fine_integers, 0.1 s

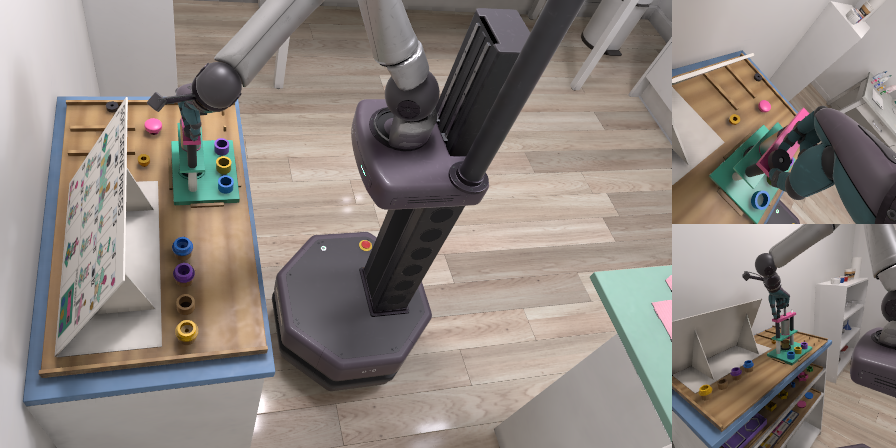R 523 -2 224, 1 1 -100, 28 -96 -1, 13, tips 14 27 124, 15 64 125, 7 45 62, -10 43 55, -22 42 51. Base. Camera 546 880 1116, -25 -55 -79, -97 19 17
52311,-169,22392,-31045,-4352,-157,1303,1427,2673,12411,1542,6444,12501,669,4507,6217,-979,4286,5546,-2209,4210,5056,0,0,0

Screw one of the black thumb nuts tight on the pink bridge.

52342,-83,22414,-31046,4790,25,0,1887,4133,12014,1738,5111,12106,671,4510,6210,-988,4306,5524,-2175,4212,5051,8,4,1
